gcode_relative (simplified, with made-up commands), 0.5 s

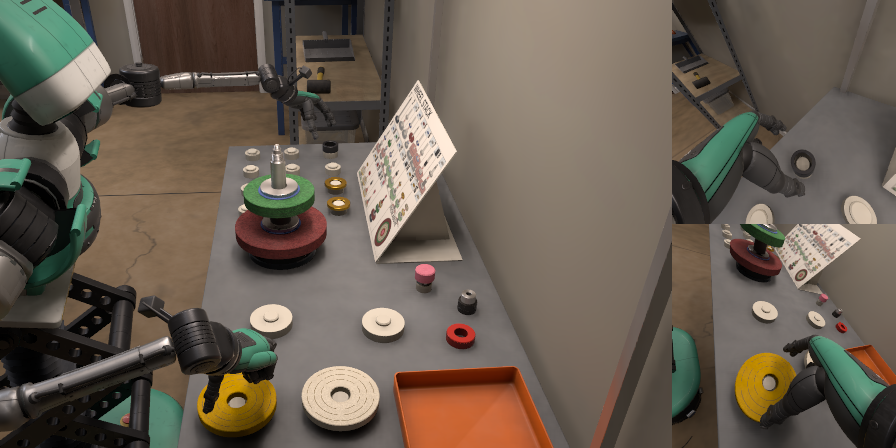R 369 -366 858, -12 13 -98, 74 67 0, 96, tips 15 -12 123, 23 105 125, 6 106 125, -10 40 66, -21 39 60. L 689 557 859, 38 -29 -88, -61 -80 0, 87, tips 15 3 125, 23 -98 126, 6 -100 125, -10 -40 66, -21 -39 59. Base. Camera 371 -1066 1574, 18 83 -53, 98 -21 0

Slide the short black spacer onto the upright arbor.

T2 G91 G1 X9.7 Y-15.0 Z-33.1 A0.0 B0.0 C0.0 S68.6
T2 M100 (thumb) 0.2 -3.5 0.0
T2 M100 (index) -0.1 4.1 0.1
T2 M100 (middle) -0.1 5.6 0.0
